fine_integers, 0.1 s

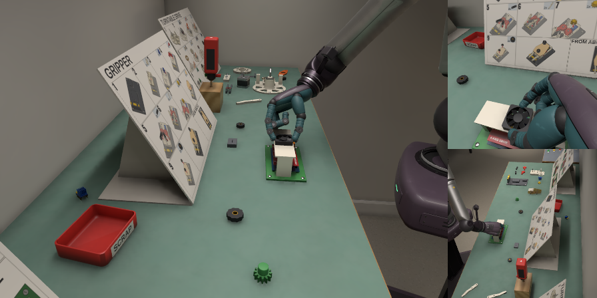R 414 89 920, -23 63 -74, 94 34 0, 21, tips 15 22 124, 15 71 125, 6 44 63, -10 41 57, -21 41 52. Base. Camera 237 800 1259, 37 -80 -46, -91 -43 1
41368,8892,92013,-14245,-20382,-5502,2098,1473,2168,12438,1458,7119,12525,628,4412,6324,-960,4123,5718,-2144,4078,5156,0,0,0

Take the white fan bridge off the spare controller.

41372,8859,92196,-14246,-20373,-5494,627,1619,3720,12123,1745,5548,12206,628,4457,6249,-1059,4243,5601,-2125,4122,5115,-3,-2,0
